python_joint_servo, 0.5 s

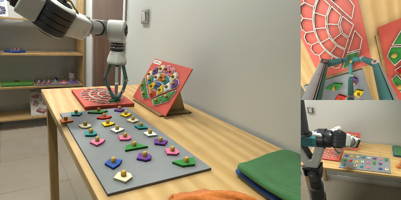R joints 58 15 -71 72 57 -88 102, 643 -54 820, 0 1 -100, 64 -77 -1, 8, tips 0 -10 199, 9 5 199, -9 5 199. Torso joints 448. Base. Camera 193 -1096 1125, 50 82 -26, 86 -50 6
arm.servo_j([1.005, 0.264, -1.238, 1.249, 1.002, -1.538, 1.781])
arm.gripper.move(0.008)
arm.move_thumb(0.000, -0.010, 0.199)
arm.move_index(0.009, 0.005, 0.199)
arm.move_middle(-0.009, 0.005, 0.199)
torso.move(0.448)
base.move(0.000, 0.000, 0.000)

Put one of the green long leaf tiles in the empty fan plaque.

arm.servo_j([1.003, 0.262, -1.239, 1.242, 1.000, -1.532, 1.779])
arm.gripper.move(0.000)
arm.move_thumb(0.000, -0.009, 0.199)
arm.move_index(0.009, 0.005, 0.200)
arm.move_middle(-0.009, 0.005, 0.200)
